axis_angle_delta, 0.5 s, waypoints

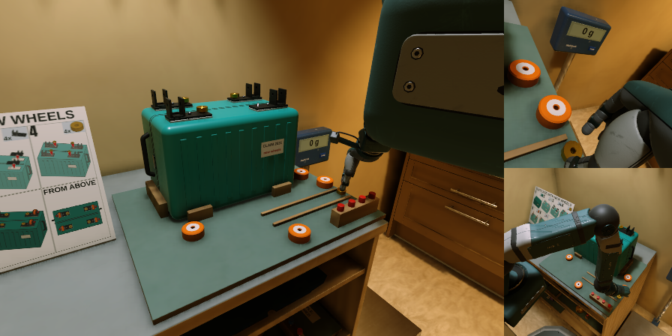R 419 -313 49, 19 11 -98, 49 -87 0, 19, tips 15 23 124, 15 71 126, 6 43 74. Base. Camera 57 334 399, 69 -60 -41, -65 -76 1

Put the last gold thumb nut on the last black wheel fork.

position: 0.1 0.1 -2.0; rotation: -0.69 0.13 -0.71 0.1; gripper: 1.9; thumb: 0.0 0.0 0.0; index: 0.0 0.0 0.0; middle: 0.0 0.0 -0.1
base: 0.0 0.0 0.0
